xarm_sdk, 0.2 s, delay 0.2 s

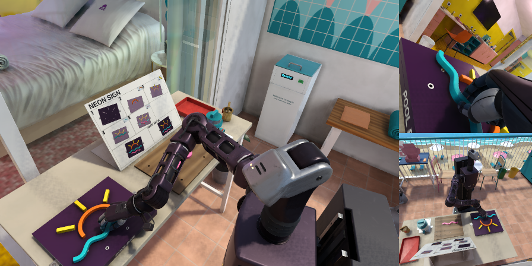R 488 -20 37, 24 11 -96, 86 43 27, 6, tips 15 44 101, 17 64 106, 3 61 106, -7 27 56, -16 28 52. Base. Camera 139 314 812, 21 -74 -64, -94 -33 8
arm.set_servo_cartesian([487.6, -19.5, 37.1, 164.4, 0.5, 116.5])
arm.set_gripper_position(65)
arm.move_thumb(15.4, 44.0, 101.0)
arm.move_index(16.9, 64.2, 106.0)
arm.move_middle(3.3, 61.2, 105.6)
arm.move_ring(-7.3, 27.1, 56.4)
arm.move_little(-16.4, 28.3, 52.5)
base.move(0.0, 0.0, 0.0)

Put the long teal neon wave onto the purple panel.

arm.set_servo_cartesian([487.3, -19.9, 32.9, 164.4, 0.5, 116.5])
arm.set_gripper_position(0)
arm.move_thumb(15.6, 57.1, 93.9)
arm.move_index(16.9, 55.5, 104.7)
arm.move_middle(3.8, 52.7, 102.8)
arm.move_ring(-8.0, 27.5, 57.2)
arm.move_little(-15.7, 28.5, 52.3)
